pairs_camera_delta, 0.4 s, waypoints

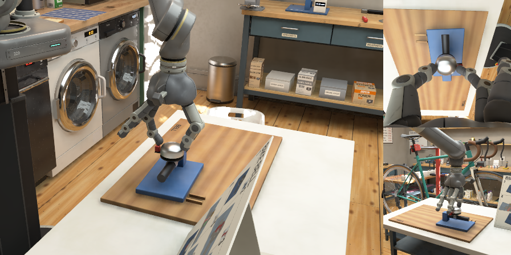R -49 29 1113, -4 91 41, -93 -19 32, 45, tips 0 -36 176, 30 117 163, 0 32 177, -30 120 161. Camera 1478, 4 -91 -42

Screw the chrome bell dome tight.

rotation rx=+2.1 ry=-46.8 rz=-21.4 grip=+5 thumb thumb_x=+0 thumb_y=-2 thumb_z=+0 index index_x=+0 index_y=+6 index_z=-5 middle middle_x=+0 middle_y=+3 middle_z=+1 ring ring_x=+0 ring_y=+3 ring_z=-3
